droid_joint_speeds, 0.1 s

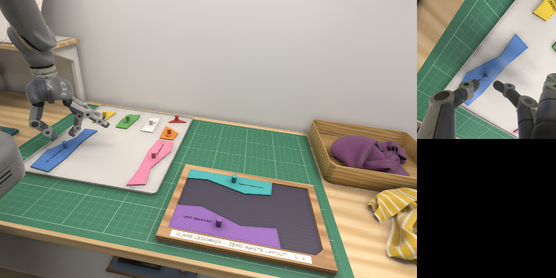R joints 4 21 10 135 -22 28 69, 435 24 67, 3 -4 -100, 55 -83 5, 28, tips 0 -27 176, 30 123 159, 0 25 178, -30 125 157. Torso joints 711. Camera -227 -450 485, 86 3 -50, 8 -99 8

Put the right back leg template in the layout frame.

[-0.06, 0.11, -0.06, 0.00, -0.03, -0.12, 0.09, 0.81, 0.000, 0.000, 0.000, 0.000, 0.000, 0.000, 0.000, 0.000, 0.000, 0.000, 0.000, 0.000, 0.001]
